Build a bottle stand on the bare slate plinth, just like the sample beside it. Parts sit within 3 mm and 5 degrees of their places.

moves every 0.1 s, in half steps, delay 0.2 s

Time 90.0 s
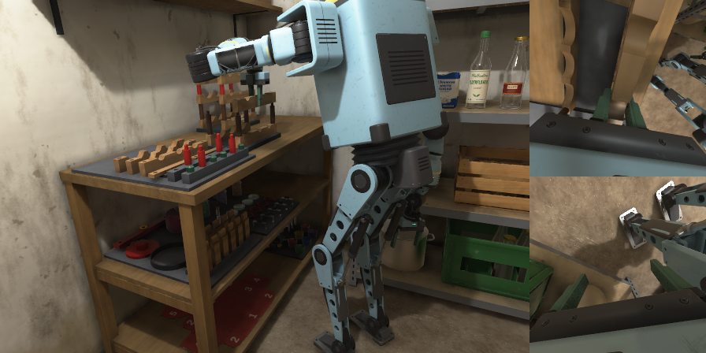C519 R643694571486599496405485472110e660563574 L490541603500600501588501452024e449498537

L500506500
L500508500
L500510500
L500510500
L500508500
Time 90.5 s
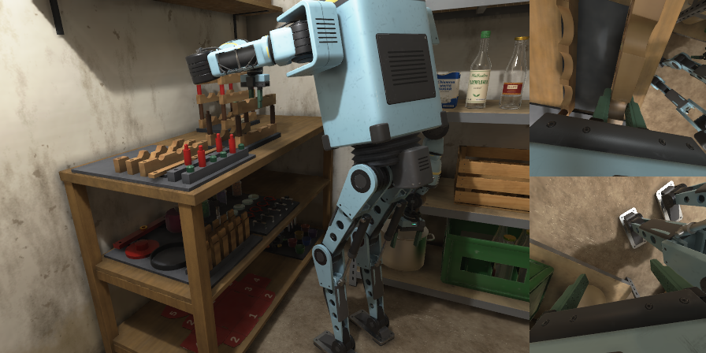C519 R643694571486599496405485472110e660563574 L490543603500600501588501452024e450499537

hold
hold
hold
L500504500502500499517
hold
hold
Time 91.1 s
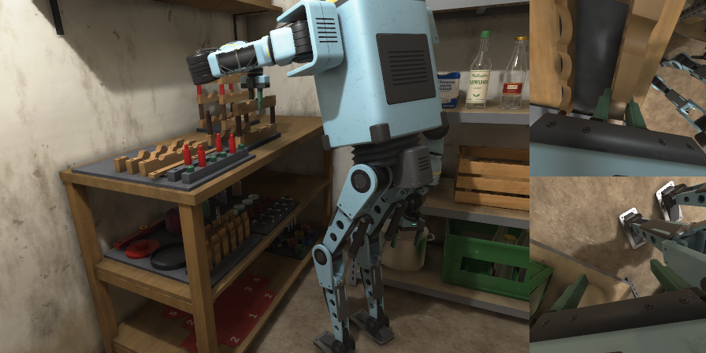C519 R643694571486599496405485472110e660563574 L490544603500600501588501452032e450500537

hold
hold
L500492500
L500480500
L500460500
L500444500
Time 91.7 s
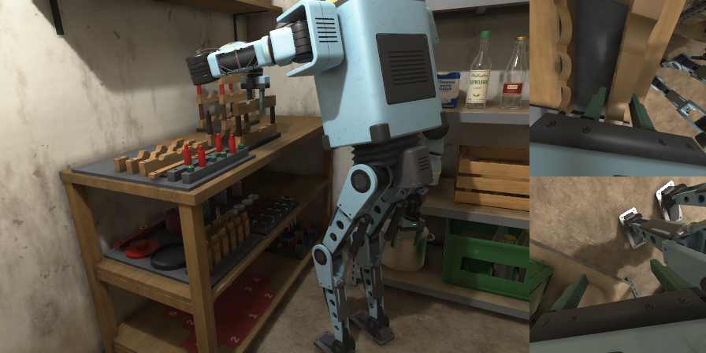C519 R643694571486599496405485472110e660563574 L490542603500600501588501452041e449499537

L500446500e499468509
L497460499e497464503
L488478492e493466488
L472492483e489478472
L448498468
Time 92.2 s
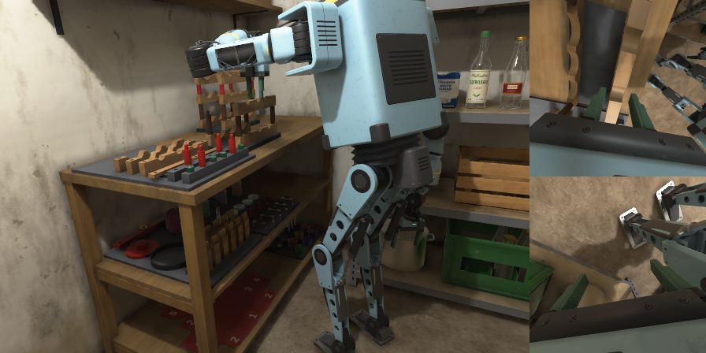C519 R643694571486599496405485472110e660563574 L490531603500600501588501452041e448491537

L427502455
L413498445
L408500443
L405500442498500501500
L405500442
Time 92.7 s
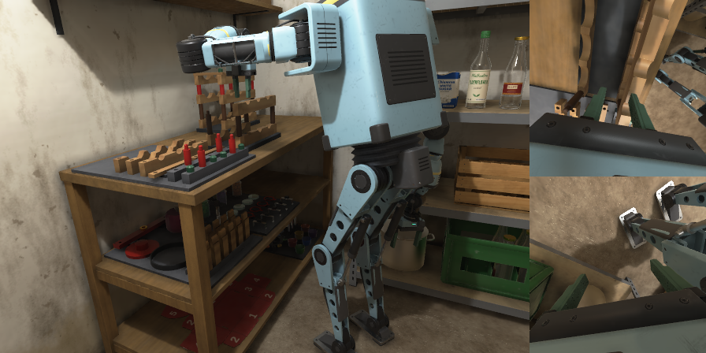C519 R643694571486599496405485472110e661563574 L472531592500600501588501452041e445490517

L405500442e505488423
L405500442e508486431
L405500442
L406504443
L404500444
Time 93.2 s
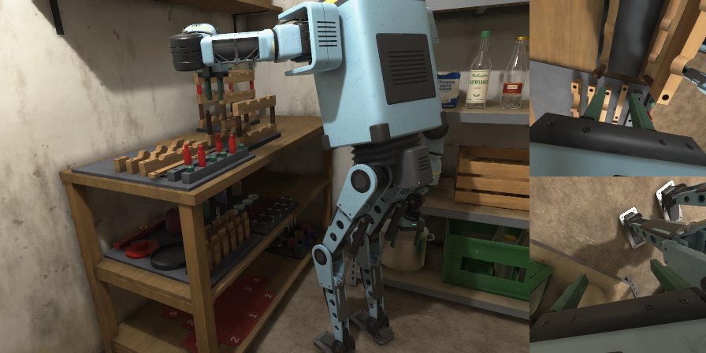C519 R643694571486599496405485472110e660563574 L444531575500600500588500452041e446488498

L406502444
L408512443
L409524445
L414540447
L420556451
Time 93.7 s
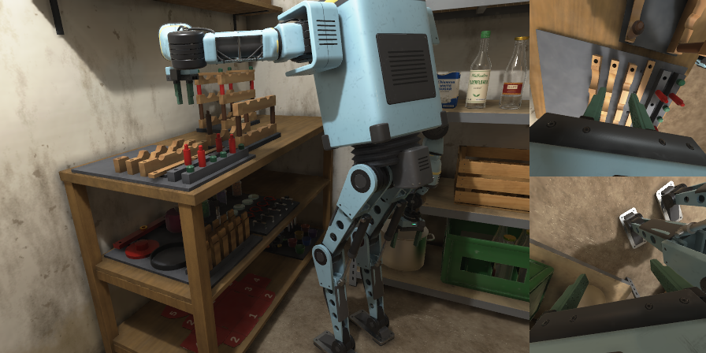C519 R643694571486599496405485472110e660563574 L419534560500600500588500452041e449487488

L424566456
L429570460
L443574468
L459576475
L475568486
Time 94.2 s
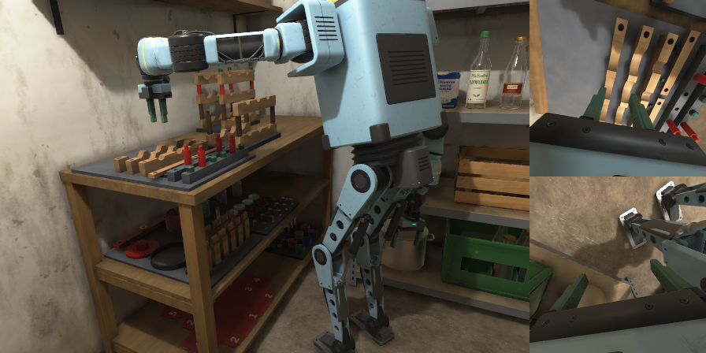C519 R643694571486599496405485472110e660563574 L399551548500600500588500452041e449491489

L489554493
L496536500
L498520501
L500508500
hold
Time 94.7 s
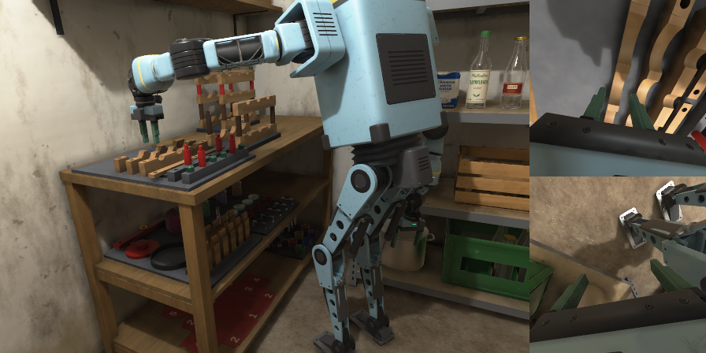C519 R643694571486599496405485472110e660563574 L396564546500600500588500452041e449494491

hold
L501500502
hold
hold
L500502500
L500508500
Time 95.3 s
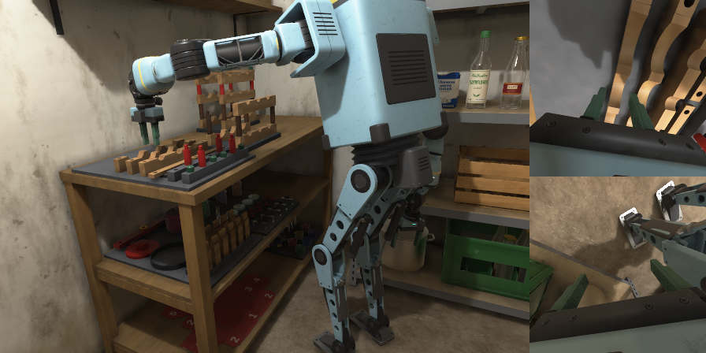C519 R643694571486599496405485472110e660563574 L396564546500600500588500452041e449494491

L500520500
L500530500
L500538500
L500542500
L500538500
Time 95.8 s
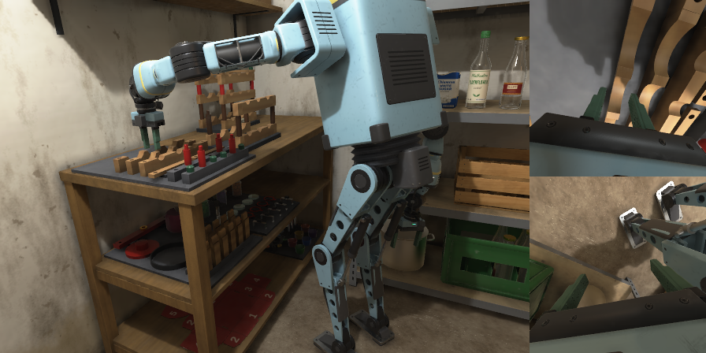C519 R643694571486599496405485472110e660563574 L396570546500600500588500452041e448496492

L500530500
L500518500e498500505
L500510500
L500504500
L500500500500498500500
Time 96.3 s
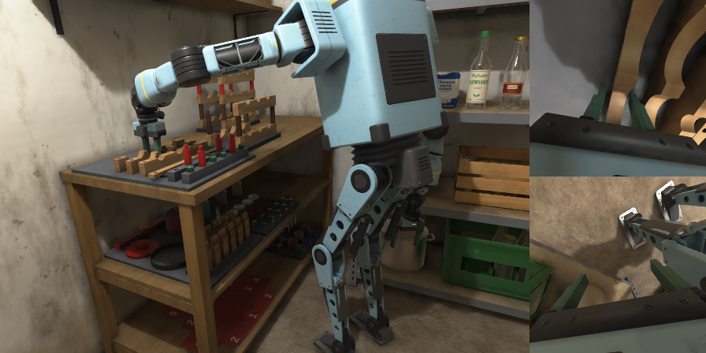C519 R643694571486599496405485472110e661563574 L396577546500600500588500452041e448498494

hold
L500500500500500500460
hold
L500502500
hold
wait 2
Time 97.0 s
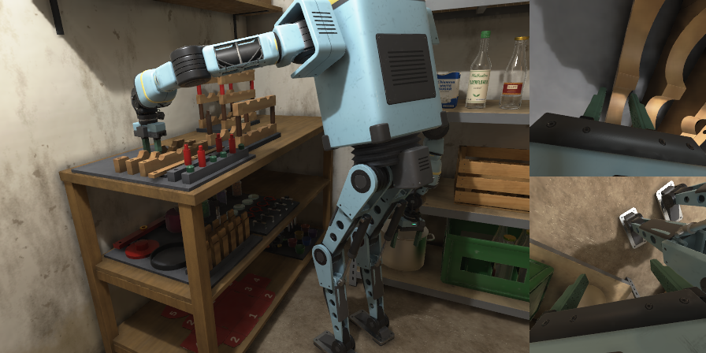C519 R643694571486599496405485472110e661563574 L396578546500600500588500452041e448498494

hold
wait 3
L500494500
L500482500
L501456502
L506430504
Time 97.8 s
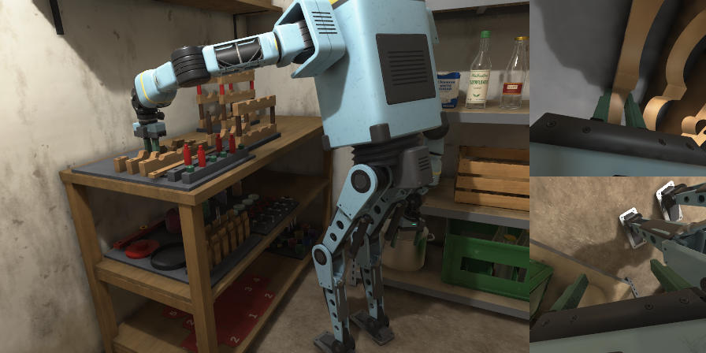C519 R643694571486599496405485472110e661563574 L396576546500600500588500452024e448498493

L517412517
L528408530
L541412547
L549420556
L554426563
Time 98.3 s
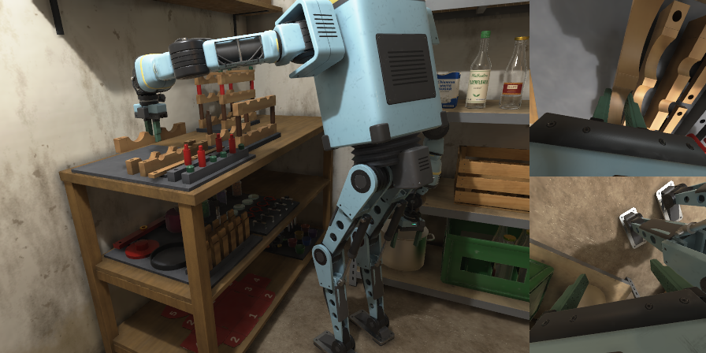C519 R643694571486599496405485472110e661563574 L400557551499600500588501452024e448492490

L554430565e492486529
L561440571e491488538
L564452574e491494544
L568472579e491500550
L570488583e492504559
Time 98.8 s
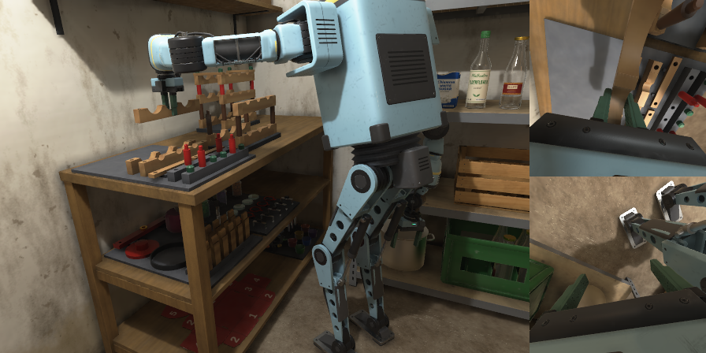C519 R643694571486599496405485472110e660563574 L415538568499600500588501453024e446490499

L572496584e494506564
L572498584e498506567
L572500584e500508573
L572500584502502499500e503506576
L572500584
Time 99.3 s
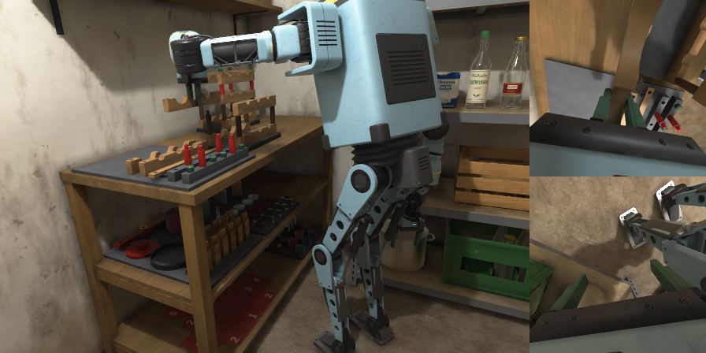C519 R643694571486599496405485472110e660563574 L436536593499600500588501453024e445491516

L570496583
L566500578
L558500570
L546500553
L533500537
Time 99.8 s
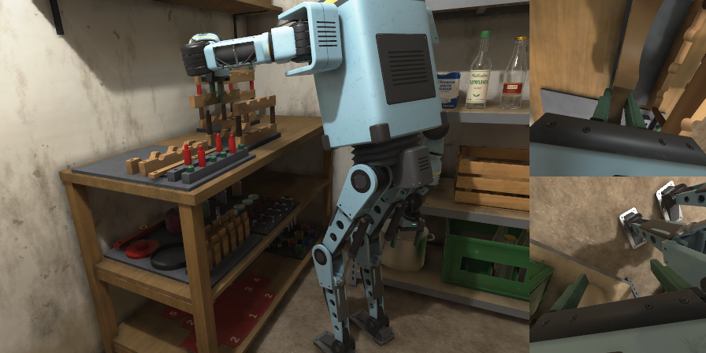C519 R643694571486599496405485472110e660563574 L453536612499600501588501452024e449493537

L519502521
L508506510
L501506504
L501504502
L500502500
